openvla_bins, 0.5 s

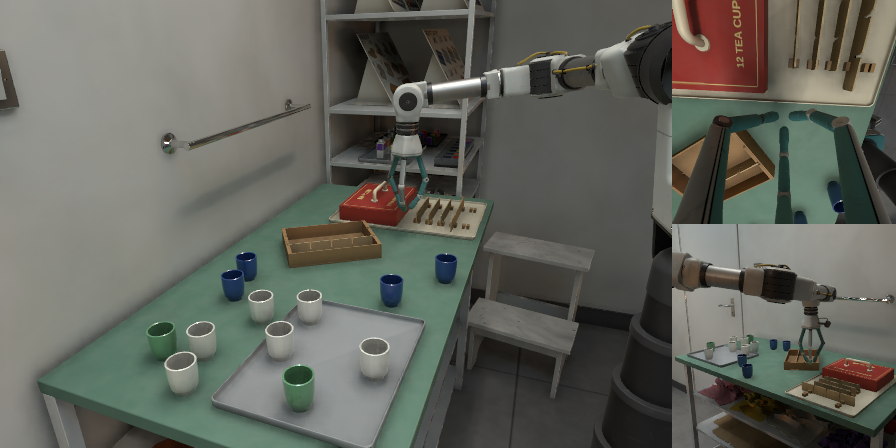R 195 -52 1357, 3 93 37, 65 26 -72, 18, tips 0 -16 200, 13 8 200, -13 8 200. Base. Camera 548, -3 -93 -37

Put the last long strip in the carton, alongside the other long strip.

211 108 176 127 77 109 26 128 128 128 128 128 128 128 128 128 128 128 128
